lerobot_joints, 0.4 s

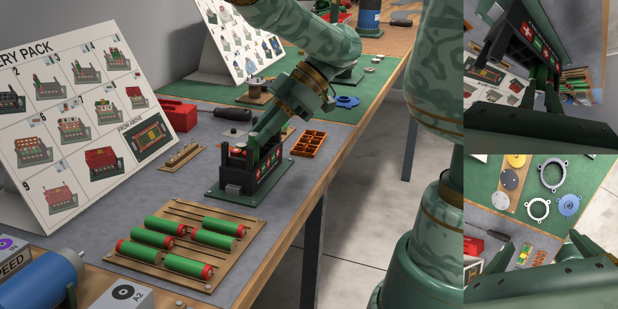R joints 99 43 -117 98 -111 79 -104, 465 -241 204, 0 0 -100, -71 -71 0, 110. L joints 74 17 -125 110 90 -132 31, 355 189 97, 42 57 -70, -80 61 1, 20. Torso joints 458. Base. Camera -82 947 467, 50 -76 -42, -84 -55 0
{"right_j1.pos": 98.8, "right_j2.pos": 43.2, "right_j3.pos": -116.9, "right_j4.pos": 97.9, "right_j5.pos": -111.0, "right_j6.pos": 79.1, "right_j7.pos": -104.0, "right_grip.pos": 100, "left_j1.pos": 73.7, "left_j2.pos": 17.1, "left_j3.pos": -125.2, "left_j4.pos": 110.1, "left_j5.pos": 89.8, "left_j6.pos": -132.2, "left_j7.pos": 30.8, "left_grip.pos": 18, "t1.pos": 458.0, "forward.pos": 0.0, "left.pos": 0.0, "turn_left.pos": 0.0}

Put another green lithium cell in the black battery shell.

{"right_j1.pos": 98.8, "right_j2.pos": 43.2, "right_j3.pos": -116.9, "right_j4.pos": 97.9, "right_j5.pos": -111.0, "right_j6.pos": 79.1, "right_j7.pos": -104.0, "right_grip.pos": 100, "left_j1.pos": 70.2, "left_j2.pos": 16.5, "left_j3.pos": -125.4, "left_j4.pos": 106.1, "left_j5.pos": 84.9, "left_j6.pos": -129.4, "left_j7.pos": 28.1, "left_grip.pos": 11, "t1.pos": 458.0, "forward.pos": -0.1, "left.pos": 0.0, "turn_left.pos": 0.0}
